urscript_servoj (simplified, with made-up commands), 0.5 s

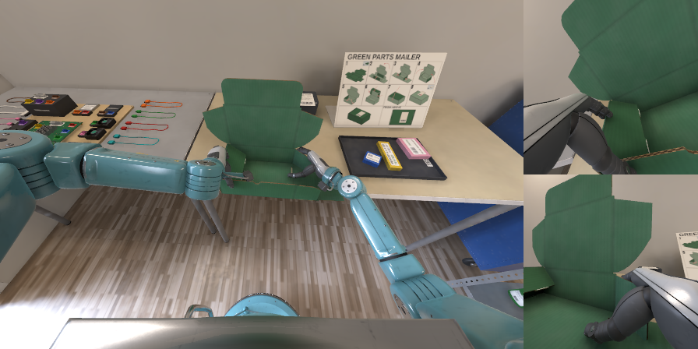R joints 22 17 -16 87 69 -29 -6, 590 -115 825, 30 73 -61, 91 -3 41, 67, tips 25 8 125, 20 90 125, 4 89 125. L joints 88 34 -105 119 19 -86 117, 522 112 881, 29 -10 -95, -93 -28 -25, 96, tips 14 9 123, 22 -97 127, 4 -107 125. Torso joints 271. Base. Head 0 52. Camera 155 0 1319, 62 0 -78, 0 -100 0
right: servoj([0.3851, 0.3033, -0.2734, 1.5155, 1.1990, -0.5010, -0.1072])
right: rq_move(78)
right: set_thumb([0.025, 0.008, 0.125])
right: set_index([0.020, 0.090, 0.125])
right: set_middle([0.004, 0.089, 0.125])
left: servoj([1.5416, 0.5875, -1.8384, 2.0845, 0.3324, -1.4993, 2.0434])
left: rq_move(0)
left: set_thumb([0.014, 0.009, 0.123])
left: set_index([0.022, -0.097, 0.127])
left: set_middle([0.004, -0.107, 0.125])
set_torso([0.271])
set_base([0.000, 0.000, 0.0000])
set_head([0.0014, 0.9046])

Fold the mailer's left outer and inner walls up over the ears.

right: servoj([0.3826, 0.3024, -0.2835, 1.5014, 1.2145, -0.4857, -0.1473])
right: rq_move(79)
right: set_thumb([0.015, 0.006, 0.125])
right: set_index([0.021, 0.087, 0.126])
left: servoj([1.6215, 0.3308, -1.8687, 1.8444, 0.6121, -1.6432, 1.7345])
left: rq_move(13)
left: set_thumb([0.018, 0.008, 0.123])
left: set_index([0.020, -0.092, 0.127])
left: set_middle([0.004, -0.106, 0.125])
set_torso([0.270])
set_base([0.000, 0.000, -0.0001])
